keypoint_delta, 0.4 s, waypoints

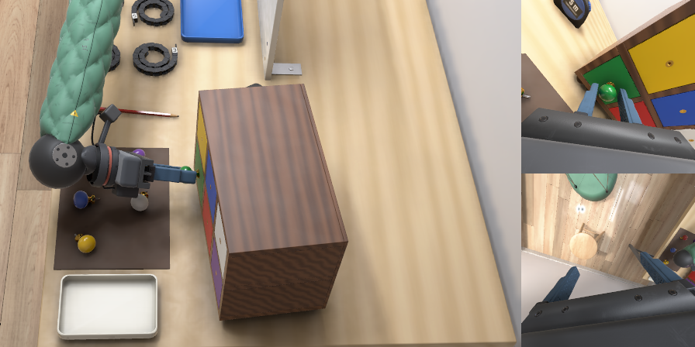R -582 822 759, 0 100 0, 79 0 61, 110. L -8 1149 852, 93 32 17, 35 -68 -65, 36. Camera 1222, 8 80 60, 99 -10 0

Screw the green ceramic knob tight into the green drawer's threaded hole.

R500500500500501500500500500 L500501501497501516504497482
